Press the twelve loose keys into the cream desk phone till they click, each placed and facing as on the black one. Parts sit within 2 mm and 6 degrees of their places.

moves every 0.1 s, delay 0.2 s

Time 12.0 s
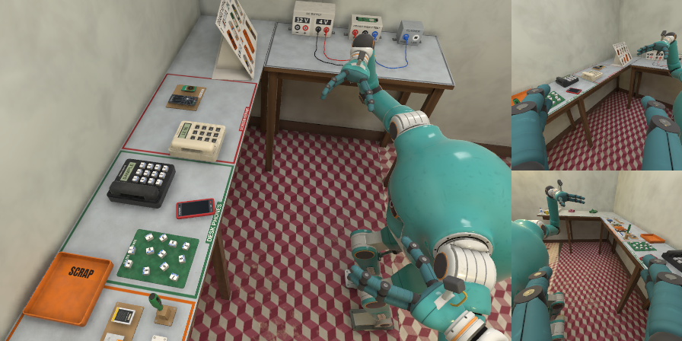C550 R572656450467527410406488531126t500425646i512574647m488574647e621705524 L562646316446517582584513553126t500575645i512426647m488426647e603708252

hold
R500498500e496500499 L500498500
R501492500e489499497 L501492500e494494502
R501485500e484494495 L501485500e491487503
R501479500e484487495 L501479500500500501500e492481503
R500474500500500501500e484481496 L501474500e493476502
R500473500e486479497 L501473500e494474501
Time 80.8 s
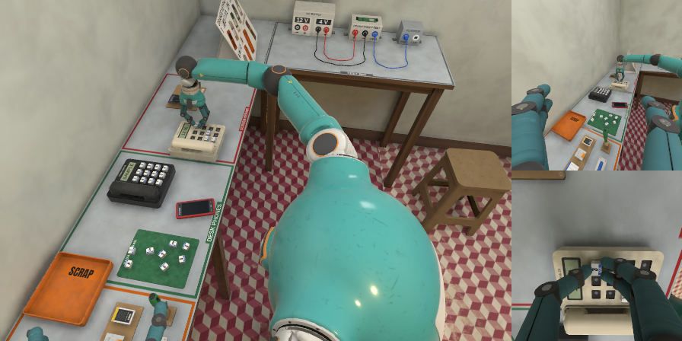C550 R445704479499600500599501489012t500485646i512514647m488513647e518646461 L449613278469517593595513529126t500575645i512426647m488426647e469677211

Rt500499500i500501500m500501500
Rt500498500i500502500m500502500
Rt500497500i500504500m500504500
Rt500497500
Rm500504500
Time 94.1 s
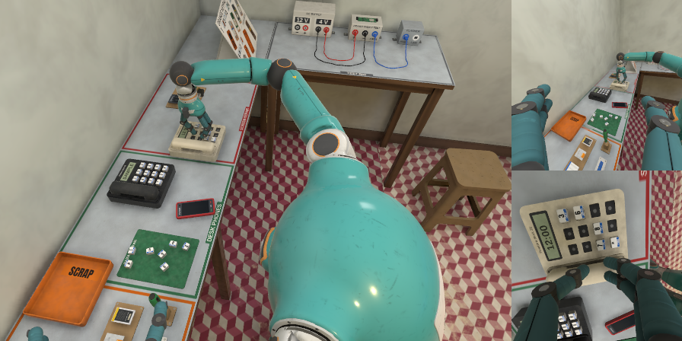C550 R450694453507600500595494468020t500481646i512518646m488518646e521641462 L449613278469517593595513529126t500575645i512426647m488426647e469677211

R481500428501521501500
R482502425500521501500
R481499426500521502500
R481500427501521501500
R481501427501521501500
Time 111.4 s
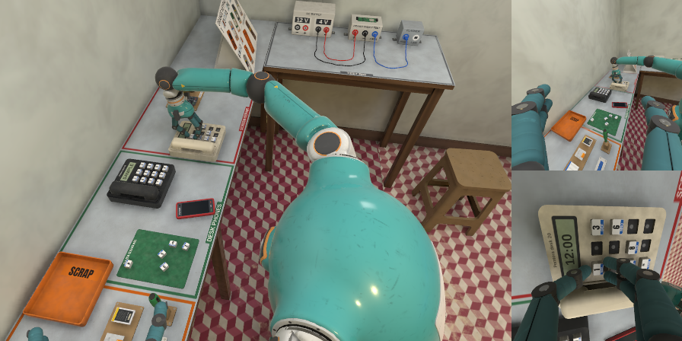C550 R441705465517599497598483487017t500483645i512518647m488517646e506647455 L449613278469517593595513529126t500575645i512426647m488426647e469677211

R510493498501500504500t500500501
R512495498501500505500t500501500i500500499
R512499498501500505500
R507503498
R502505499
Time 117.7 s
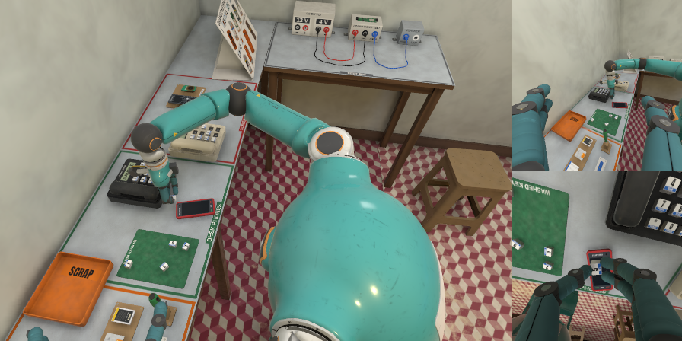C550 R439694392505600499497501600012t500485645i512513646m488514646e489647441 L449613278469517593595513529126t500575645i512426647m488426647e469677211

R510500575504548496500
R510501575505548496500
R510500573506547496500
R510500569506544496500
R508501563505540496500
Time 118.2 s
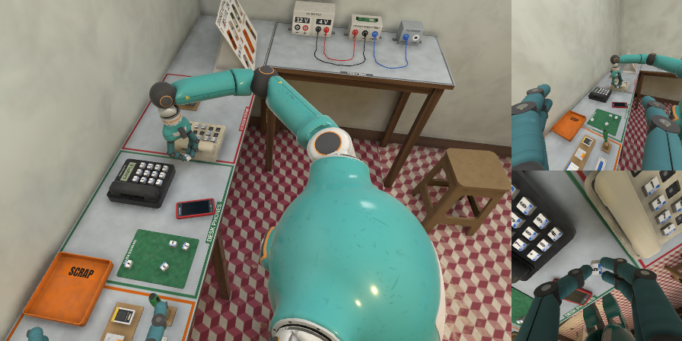C550 R445694433511599498578492562012t500485645i512513646m488514646e508643456 L449613278469517593595513529126t500575645i512426647m488426647e469677211

R508503557505536496500
R507509549506531497500
R506515541505525498500
R503516527503517498500
R501513515503510499500
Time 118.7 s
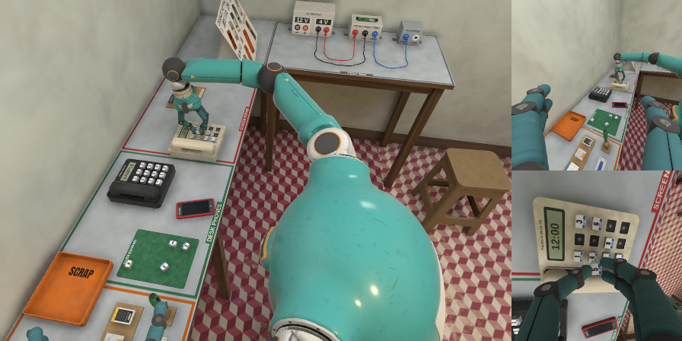C550 R449696465516599497599484497012t500485645i512513646m488514646e514642459 L449613278469517593595513529126t500575645i512426647m488426647e469677211

R501508506502504500500
hold
R500501500
hold
hold
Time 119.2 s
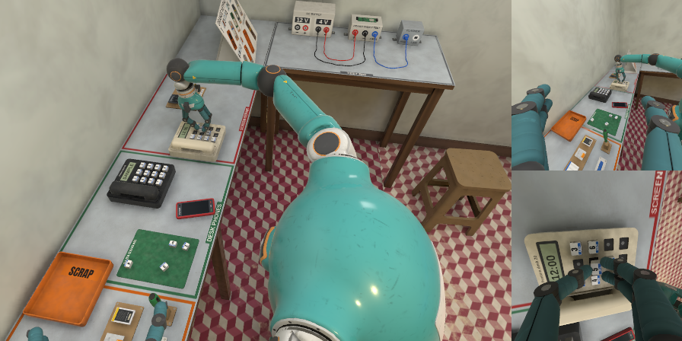C550 R450701471517599497597483483012t500485645i512513646m488514646e514645459 L449613278469517593595513529126t500575645i512426647m488426647e469677211

hold
R500503499499503500500
R500507499499506501500
R500508499
R500506500
R500504500i500497499
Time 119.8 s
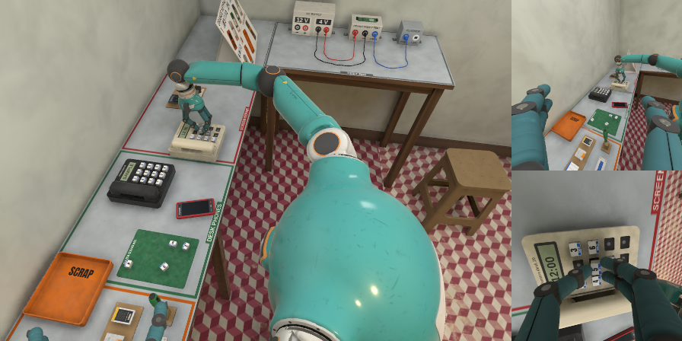C550 R450703471516599496596483479012t500485645i512513646m488514646e514645459 L449613278469517593595513529126t500575645i512426647m488426647e469677211

hold
R499501500
R498501500t500503499i500498500m500498500
R498501500t500501500i500499500m500499500
Rt500499500i500501500m500501500
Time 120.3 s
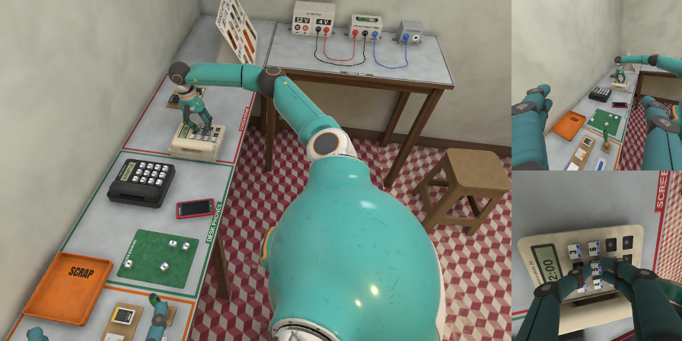C550 R450705471516599495596484479012t500485645i512513646m488514646e514646459 L449613278469517593595513529126t500575645i512426647m488426647e469677211

Rt500497500i500502499m500502499
R499501500t500497500
hold
R500500500
R500497500
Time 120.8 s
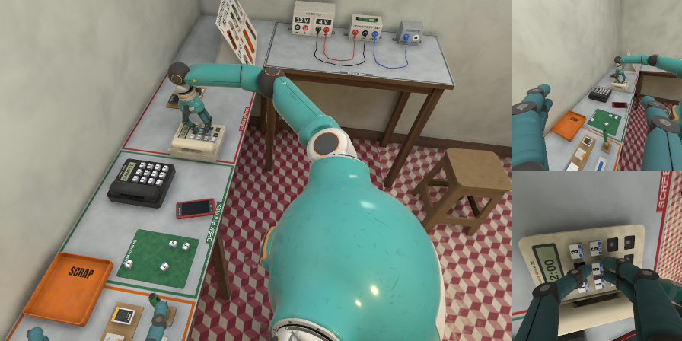C550 R449705471516599496596484479017t500483645i512516646m488517646e514646459 L449613278469517593595513529126t500575645i512426647m488426647e469677211

R501495500
R505493500500501502500i500501500
R510493498501500504500t500499500
R512496498502500505500m500500501
R511499497502500505500
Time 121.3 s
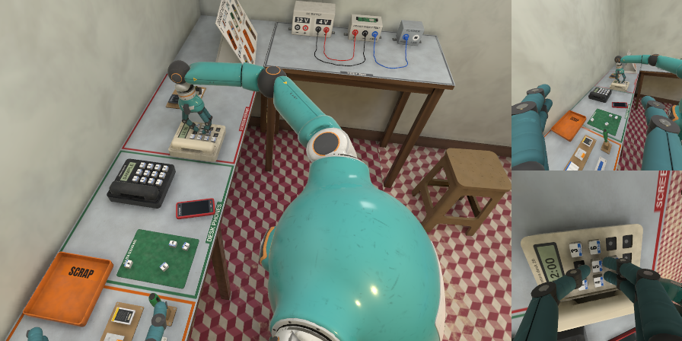C550 R450703470515599495596485478018t500482645i512516646m488517646e515645460 L449613278469517593595513529126t500575645i512426647m488426647e469677211

R507503498
R503506499
R500508500500500500500
R501509500
R501509500
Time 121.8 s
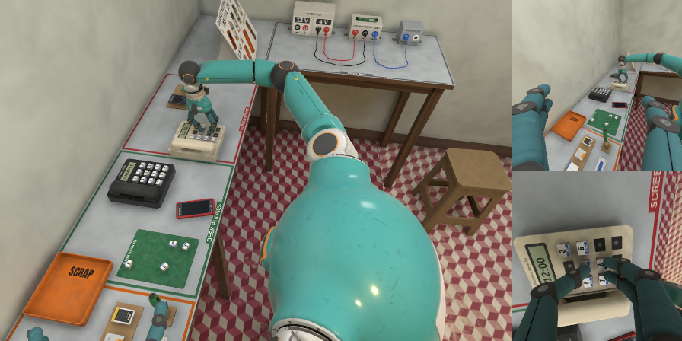C550 R454703469508600498597492478019t500482645i512517646m488517647e524643463 L449613278469517593595513529126t500575645i512426647m488426647e469677211

Rt500498502
Rt500497502
hold
R502507500t500492503i500504501m500504500
R502501500t500491503
R502494498t500490503i500503500
R499486488t500491502
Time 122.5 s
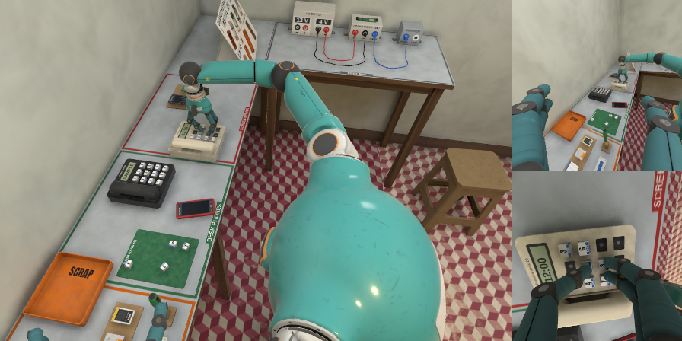C550 R454703470507600499597493478018t500483644i512518646m488518647e524644463 L449613278469517593595513529126t500575645i512426647m488426647e469677211

R496480475500500500500t500497500
R494482463t500502499e496491498
R494487454500500501500t500504499
R493493446500500501500
R492498440500500501500
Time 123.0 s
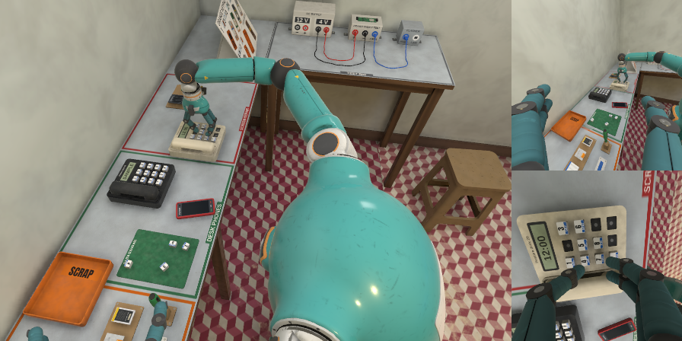C550 R453696459508600499597492478030t500474646i512521646m488521647e524641463 L449613278469517593595513529126t500575645i512426647m488426647e469677211

R490500433500500501500
R490500429500500501500
R490500426500500502500
R490500426e462505478
R490500427499500502500e459504473
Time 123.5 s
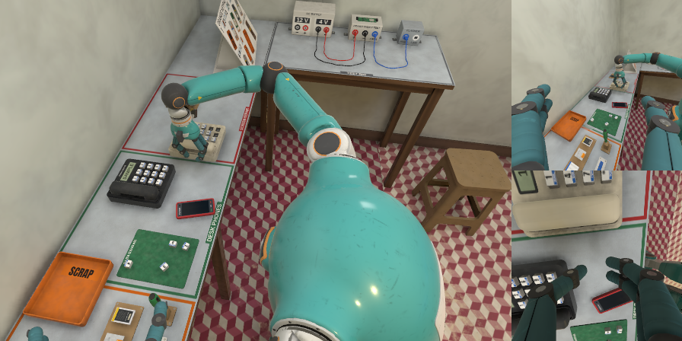C550 R449694426505600500597495478027t500477646i512521646m488521647e513642459 L449613278469517593595513529126t500575645i512426647m488426647e469677211

R491500429e459505469
R492501432500500501500e460506465
R491500436e463503462
R492507443500500501500
R494513450500500502500
